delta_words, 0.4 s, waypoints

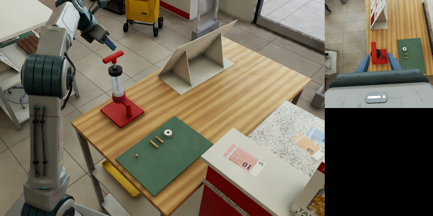R -208 630 973, 38 85 38, 70 1 -72, 53. Camera 1044, 0 71 71, 100 0 0

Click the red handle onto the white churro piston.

R left 2 up 18 near 18 tipaway 0
